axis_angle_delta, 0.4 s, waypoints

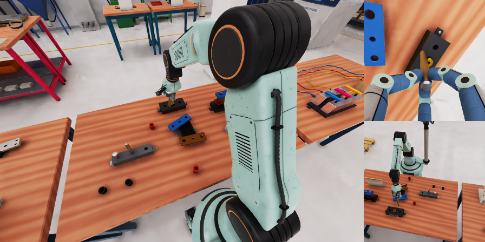R 586 51 179, 31 4 -95, 95 -1 31, 9, tips 0 -10 145, 12 7 146, -11 7 146. Base. Head -20 52. Camera 40 184 658, 58 -21 -78, -35 -94 0

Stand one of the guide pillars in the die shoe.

position: 7.5 -7.8 -0.2; rotation: -0.10 1.00 0.01 16.0; gripper: 2.9; thumb: 0.0 2.6 -1.8; index: -3.5 -1.9 -3.1; middle: 3.5 -1.9 -3.2
base: 0.0 0.0 0.0
